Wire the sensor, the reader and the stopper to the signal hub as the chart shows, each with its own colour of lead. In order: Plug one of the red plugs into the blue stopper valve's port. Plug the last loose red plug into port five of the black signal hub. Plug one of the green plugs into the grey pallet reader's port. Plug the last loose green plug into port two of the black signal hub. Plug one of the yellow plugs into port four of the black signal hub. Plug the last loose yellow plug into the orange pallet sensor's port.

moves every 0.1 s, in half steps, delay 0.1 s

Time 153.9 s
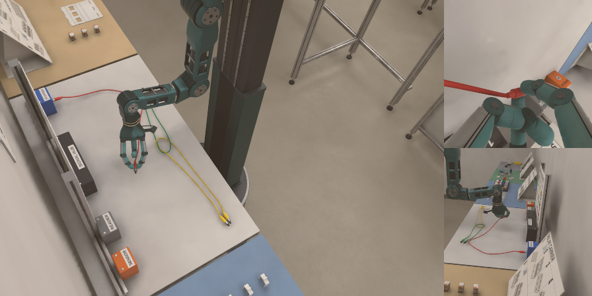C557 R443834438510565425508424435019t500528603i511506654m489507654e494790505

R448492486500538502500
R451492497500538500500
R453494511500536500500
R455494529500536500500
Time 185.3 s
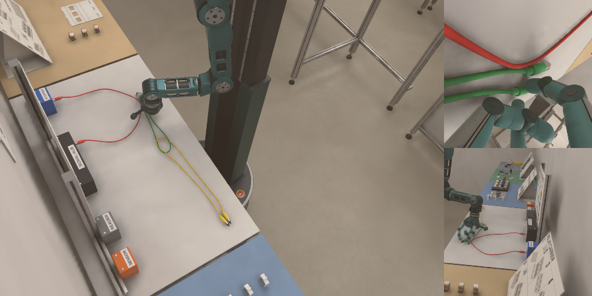C557 R447849530480565573483424563031t500530607i517510652m482510653e519789511

R491502498500506500500
R491502496500508500500
R491500496500506500500
R495500497500504500500
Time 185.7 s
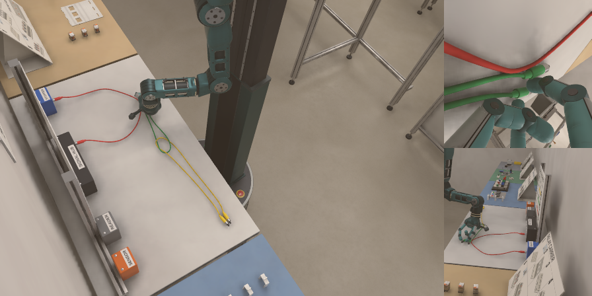C557 R446849530483565574485424563031t500530607i518511652m482510653e517789511

R498500500
hold
hold
hold
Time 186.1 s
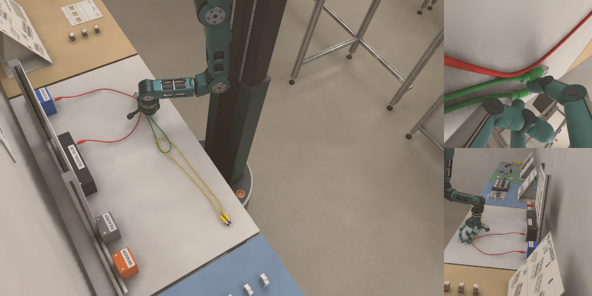C557 R445849529484565574486424564031t500530607i518511652m482510653e516790510

hold
hold
hold
Ri494497501m506497501
hold
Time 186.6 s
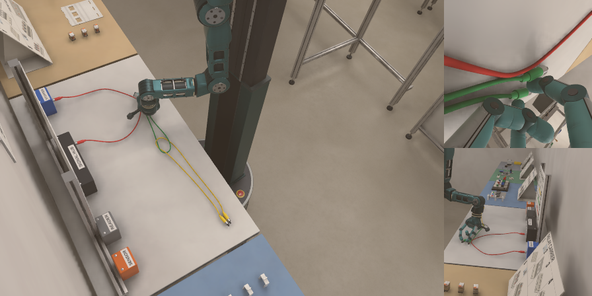C557 R445849529484565574486424564031t500530607i518511652m482510653e516790510

Rm506497500
Ri493496500m506496499
Rm509495497
Ri494497499m509495497
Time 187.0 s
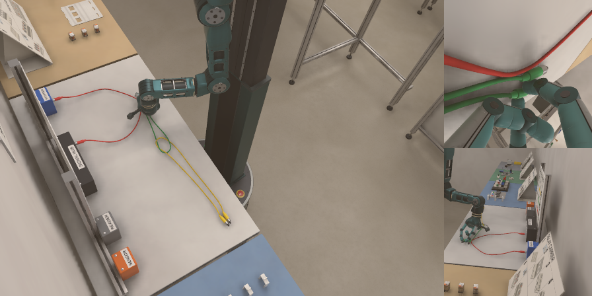C557 R445849529484565574486424564024t500530607i513508653m486508654e516790510

Ri492495497m510494495
Ri489494495m512493494
Ri488493493m512493493
hold
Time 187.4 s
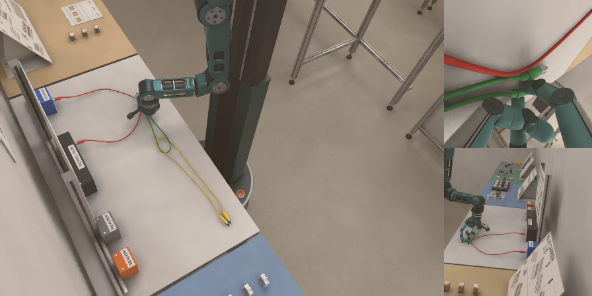C557 R445849529484565574486424563021t500530607i512507654m488507654e516790510

Rt500499498i488493493m512493493
hold
hold
R500494498
R500482500
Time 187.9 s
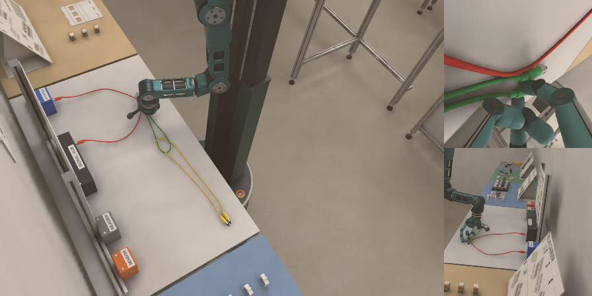C557 R445849529484565574486424563020t500529605i511506654m489507654e516790510

R500450500
R500428500
R500444500
hold
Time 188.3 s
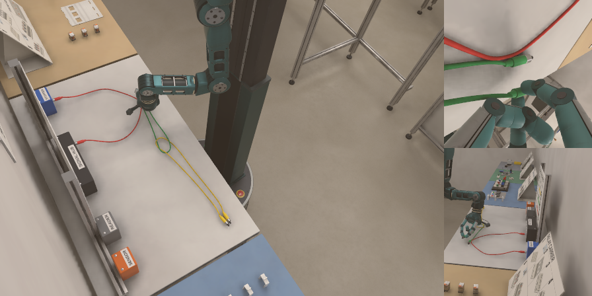C557 R445840529484565574486424564020t500529605i511506654m489507654e517789511

hold
hold
R500500500
R499498496500498500500
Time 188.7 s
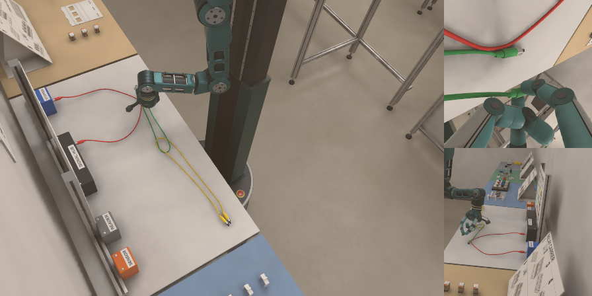C557 R445837529484565574486424564020t500529605i511506654m489507654e516789510

R493496475500484500500
R484494450500470500500
R479494437500462500500
R477494435500460500500
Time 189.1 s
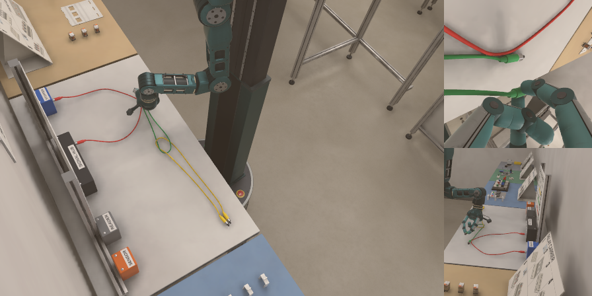C557 R443836524476565572479424562020t500529605i511506654m489507654e516789512

R477492437500460500500
R477492437500460500500
R480492439498462500500
R480494439498462500500
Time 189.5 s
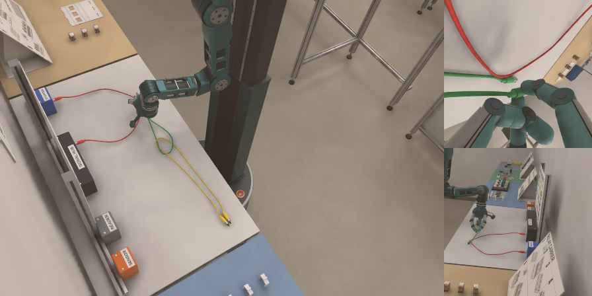C557 R438835511457565563463424553020t500529605i511506654m489507654e515790513

R477494437500460500500
R477494437500460500500
R481492436500460500500
R483492434500462500500
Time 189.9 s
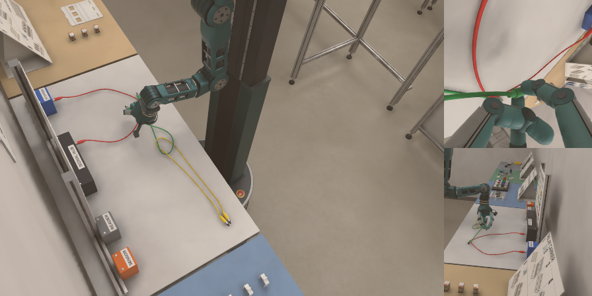C557 R432833496439565546448424539020t500529605i511506654m489507654e512790513

R486492427500462500500
R491494422498460498500
R500494414498460498500
R506496407500462500500
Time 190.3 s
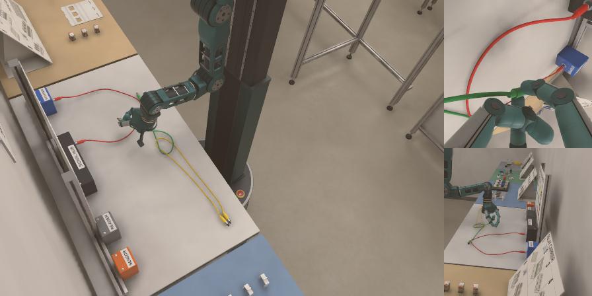C557 R430832482430565530440424525020t500529605i511506654m489507654e509790512

R515496401500464500500
R523496398500464500500
R529498397500466498500
R531498396500468498500
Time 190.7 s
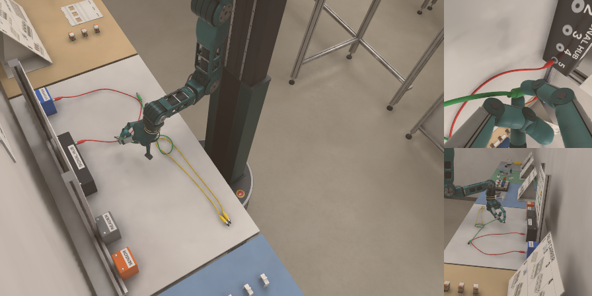C557 R433831458424565508436424506020t500529605i511506654m489507654e503790506

R531498396500468498500
R529498397500468498500
R528498395498466498500
R528496395498466500500
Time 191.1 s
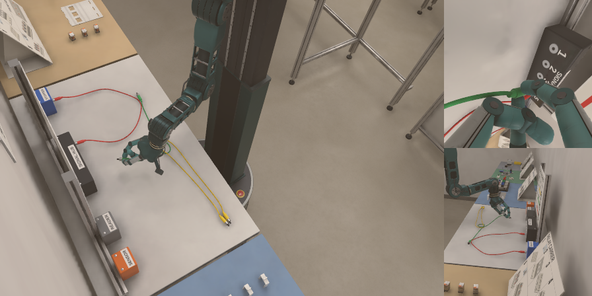C557 R439830436425565491435424491020t500529605i511506654m489507654e499789497

R530496394500468500500
R530496394500468498500
R528498395500468498500
R529498397500466498500
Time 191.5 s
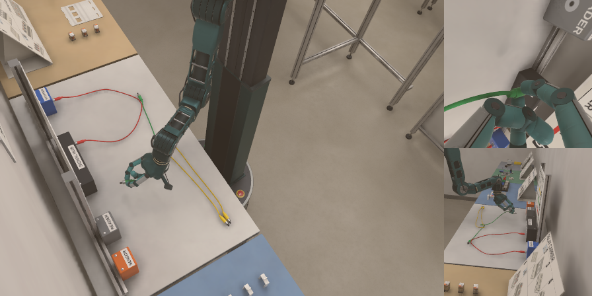C557 R445830416428565476438424478020t500529605i511506653m489507654e497787488

R529498397500466498500
R528496403500470498500
R518496437500480500500
R508498476
